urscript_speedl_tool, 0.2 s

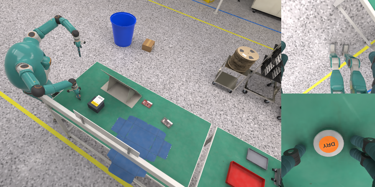R -489 1447 965, 6 100 5, -37 -3 93, 71, tips 0 -45 145, 12 43 146, -12 43 146. L -565 1315 1489, 0 100 0, 21 0 -98, 126, tips 0 75 145, 12 -74 147, -12 -74 147. Base. Camera 1464, 8 81 58, 99 -10 0

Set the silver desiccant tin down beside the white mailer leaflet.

speedl(in_tool([0.000, 0.000, 0.000, 0.00, 0.00, 0.00]), a=5) # right
rq_move(112) # right
set_thumb([0.000, 0.005, 0.000]) # right
set_index([0.000, -0.006, 0.000]) # right
set_middle([0.000, -0.006, 0.000]) # right
speedl(in_tool([0.000, 0.000, 0.000, 0.00, 0.00, 0.00]), a=5) # left
rq_move(0) # left
set_thumb([0.000, 0.000, 0.000]) # left
set_index([0.000, 0.000, 0.000]) # left
set_middle([0.000, 0.000, 0.000]) # left
set_base([0.000, 0.000, 0.00])
